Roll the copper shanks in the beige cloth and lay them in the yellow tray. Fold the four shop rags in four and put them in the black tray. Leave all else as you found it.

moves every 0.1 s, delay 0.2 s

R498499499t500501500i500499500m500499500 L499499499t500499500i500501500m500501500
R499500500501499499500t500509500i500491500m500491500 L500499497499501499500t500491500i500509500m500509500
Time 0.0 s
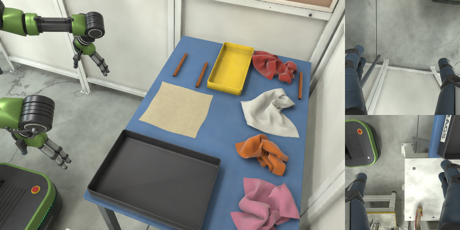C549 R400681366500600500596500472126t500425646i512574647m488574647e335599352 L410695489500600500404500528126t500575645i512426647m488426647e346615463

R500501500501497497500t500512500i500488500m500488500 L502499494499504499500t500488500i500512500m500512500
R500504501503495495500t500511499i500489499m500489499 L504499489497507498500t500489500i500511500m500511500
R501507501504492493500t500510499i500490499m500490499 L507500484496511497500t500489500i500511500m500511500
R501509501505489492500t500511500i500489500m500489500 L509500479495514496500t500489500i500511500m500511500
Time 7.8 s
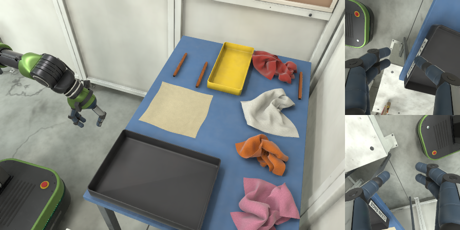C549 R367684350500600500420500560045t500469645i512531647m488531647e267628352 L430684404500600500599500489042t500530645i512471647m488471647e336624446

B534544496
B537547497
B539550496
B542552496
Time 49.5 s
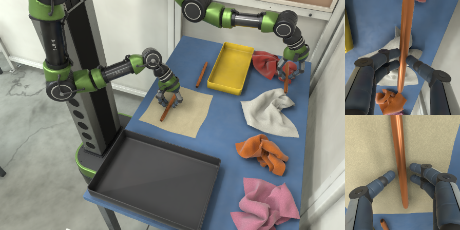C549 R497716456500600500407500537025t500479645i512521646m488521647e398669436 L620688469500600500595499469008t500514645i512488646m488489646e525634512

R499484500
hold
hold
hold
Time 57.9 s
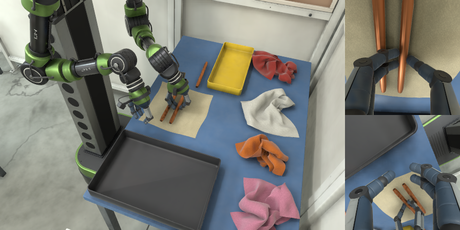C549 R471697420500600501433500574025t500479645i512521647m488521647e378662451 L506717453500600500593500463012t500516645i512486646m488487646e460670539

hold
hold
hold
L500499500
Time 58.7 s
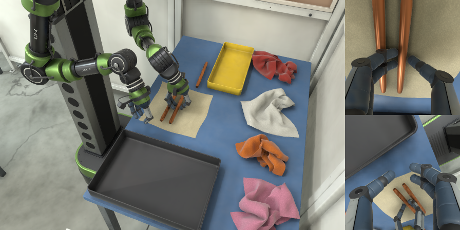C549 R471697420500600501433500574025t500479645i512521647m488521647e378662451 L506717452500600500593500463016t500518645i512484646m488484646e460670539

L499495501
L499490501
L499486501
L500485501t500501500i500499500m500499500
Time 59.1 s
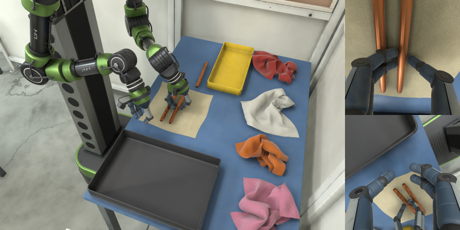C549 R471697420500600501433500574025t500479645i512521647m488521647e378662451 L506717452500600500593500463016t500518645i512484646m488484646e460670539

L500489501i500498500m500498501
hold
Lt500501500
Lm500499500
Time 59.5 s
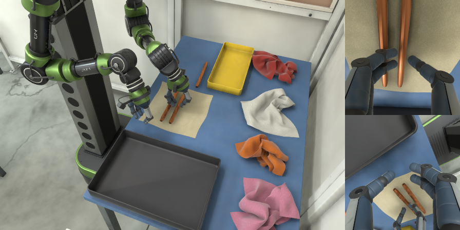C549 R471697420500600501433500574025t500479645i512521647m488521647e378662451 L506712453500600500593500463018t500518645i512483646m488484646e460670539

Lm500499500
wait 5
L499500501t500509500i500491500m500491500
L498500501t500517500i500482500m500482500
L497500502t500523500i500476500m500476500
L496499502i500482500
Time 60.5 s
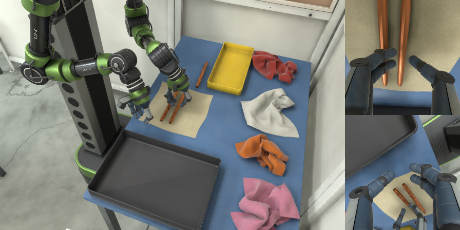C549 R471697420500600501433500574025t500479645i512521647m488521647e378662451 L506712453500600500593500463024t500521645i512480646m488480646e460670539

L496499502m500490500
L496499502
L496499502
L495499502
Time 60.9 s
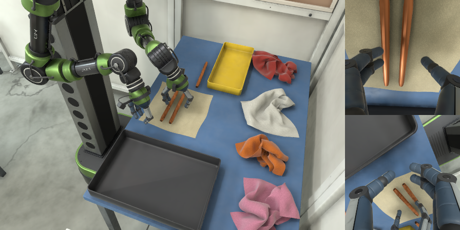C549 R471697420500600501433500574025t500479645i512521646m488521647e378662451 L505712453500600500593500463068t500543645i512458646m488458647e460670539

L495499502
L495500502499501500500
L496500502
L496500502
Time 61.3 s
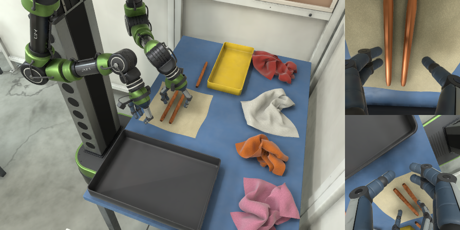C549 R471697420500600501433500574025t500479645i512521647m488521647e378662451 L504712453500600500593500463070t500544645i512457646m488457647e459670540

L495499503500500500500
L495499503
hold
L497500501
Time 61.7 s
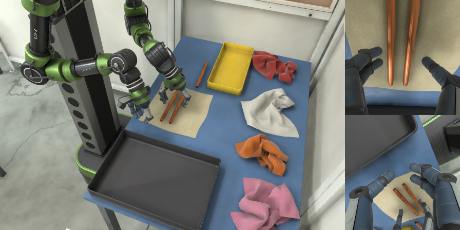C549 R471697420500600501433500574025t500479645i512521647m488521647e378662451 L503712454500600499593500462070t500544645i512457646m488457647e459671541

hold
hold
L499499501
hold
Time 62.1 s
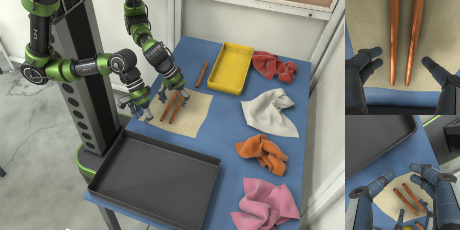C549 R471697420500600501433500574025t500479645i512521647m488521647e378662451 L502712454500600500593500462070t500544645i512457646m488457647e459671542

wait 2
L500502500
L500505500
L500508500
L499510501
L499510501
